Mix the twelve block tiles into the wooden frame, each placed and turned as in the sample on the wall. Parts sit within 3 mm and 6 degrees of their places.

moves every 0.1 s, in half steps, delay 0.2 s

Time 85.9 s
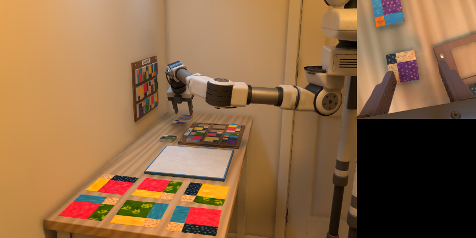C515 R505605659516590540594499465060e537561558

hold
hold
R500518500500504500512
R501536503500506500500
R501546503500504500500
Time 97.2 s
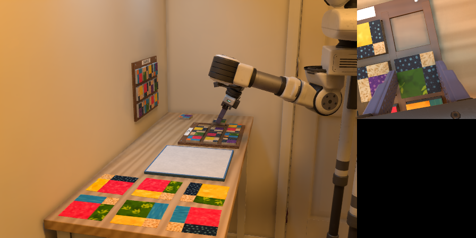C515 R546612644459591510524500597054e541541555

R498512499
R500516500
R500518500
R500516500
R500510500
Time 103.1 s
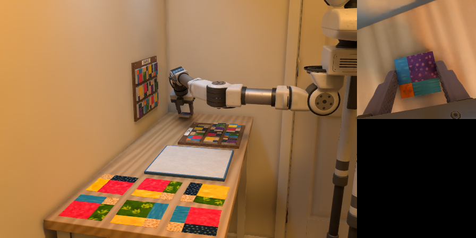C515 R510612689514589542595500468054e539567583

R520474456500444500500
R523488451500438500500
R524496449501438498500e498468433
R522500448501438498500e502466442
R522502448501438498500e505462453
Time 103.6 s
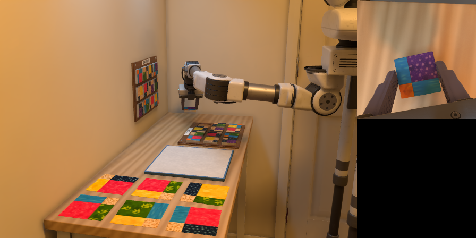C515 R516606676490589543597500523054e537557564

R522500448500438500500e508460465
R523500446500436500500
R523502446501436498500
R524504445501436498500
R524506445501438498500
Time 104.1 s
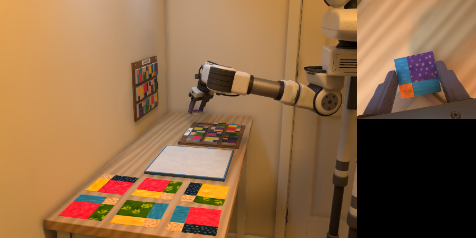C515 R522606663469589533573500568054e539547555

R524508449500442500500
R520514456498450499500
R518518464498458499500
R512520475500470500500
R509518484500482500500
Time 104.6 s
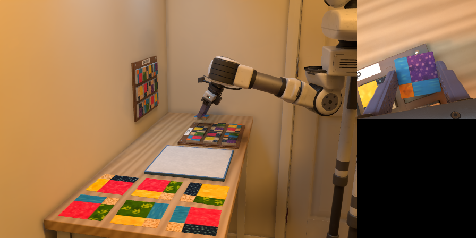C515 R528609650457589513530500596054e541542554

R504514493
R501506498
hold
hold
R500504500
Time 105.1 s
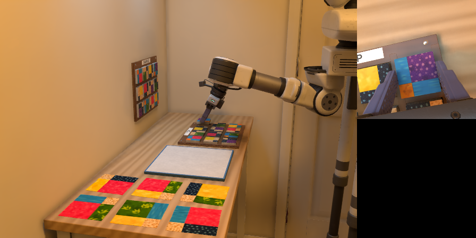C515 R529612648457589511525500597054e540543555

R500510500
R500518500
R501522498
R501518498
R500510500
hold
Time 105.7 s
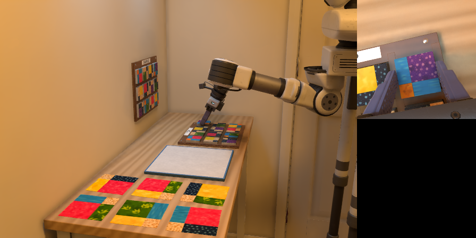C515 R529616648457589511525500597054e540545555

hold
R500502500502500501510
R500502500502500501506
hold
hold
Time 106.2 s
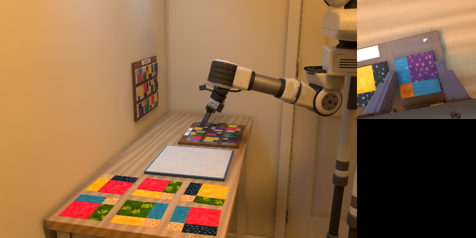C515 R529616648456589511525500597064e540545555

hold
hold
R500496500
R500484500
R500470500
R500456500
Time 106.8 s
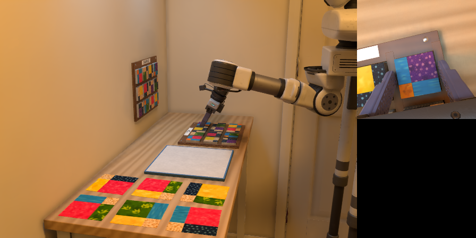C515 R529614648456589511525500597060e540544555

R500452500
R500466500
hold
hold
hold
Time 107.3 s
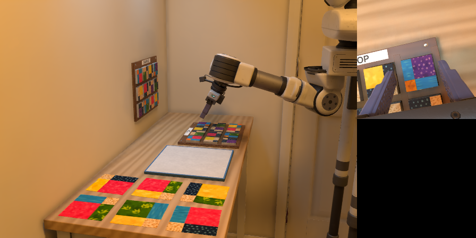C515 R529606648456589511525500597060e541540554

R500500500
R500498500500500500540
R500486500500500500540
R500468500500500500540
R501446498500500500540e500500496
R503430495500500500531e500502488
R505424482500504500500e506488476
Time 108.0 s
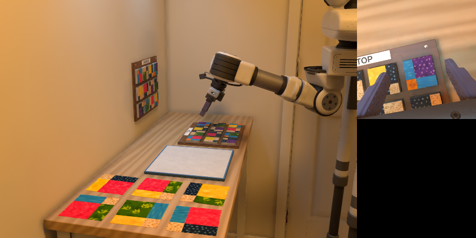C515 R529600648456589511525500597093e542539553

R508424468500508500500
R514432453498510499500e513486448
R517440443498512499500e506514444
R519446437500514500500e508520436
R517452436500516500500
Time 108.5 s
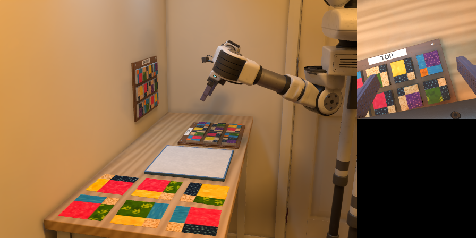C515 R532581639457589514532500595110e544537542

R517460441500514500500
R515470451498510499500
R508484473498506499500
R503496490
hold
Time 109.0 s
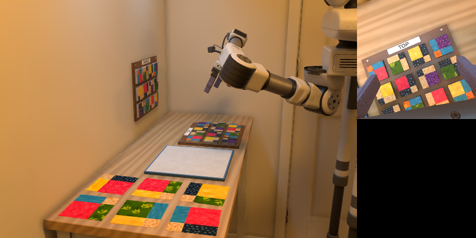C515 R536571625459589519542500591110e548539528

hold
hold
hold
hold
hold
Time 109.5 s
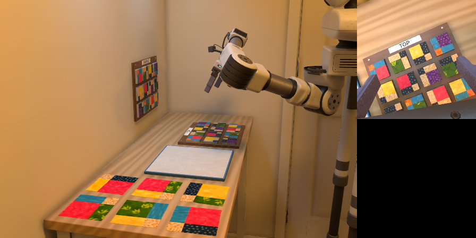C515 R536571625459589519542500591110e548539528

hold
hold
hold
hold
hold
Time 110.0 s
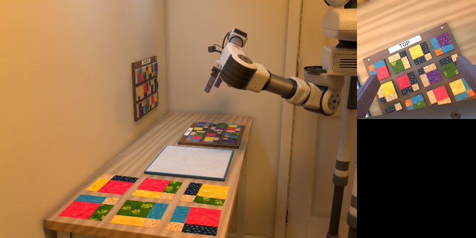C515 R536571625459589519542500591110e548539528

done
